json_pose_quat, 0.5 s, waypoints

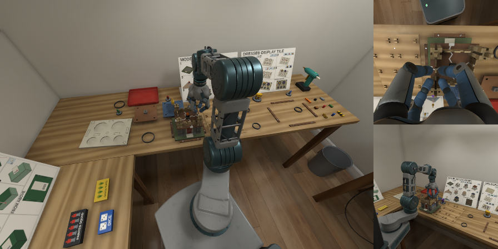R 496 -192 159, 1 0 -100, 88 47 1, 25, tips 0 -22 157, 21 0 157, 0 22 157, -22 0 157. Base. Camera 8 127 706, 57 -30 -76, -46 -89 0
{"arm": {"position": [0.496, -0.192, 0.159], "rotation": [0.004, 0.514, 0.858, 0.001], "gripper": 0.025, "thumb": [0.000, -0.022, 0.157], "index": [0.021, 0.000, 0.157], "middle": [0.000, 0.022, 0.157], "ring": [-0.022, 0.000, 0.157]}, "base": [0.000, 0.000, 0.000]}

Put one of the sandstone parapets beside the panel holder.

{"arm": {"position": [0.496, -0.193, 0.150], "rotation": [0.000, 0.520, 0.854, 0.001], "index": [0.022, 0.000, 0.157]}}
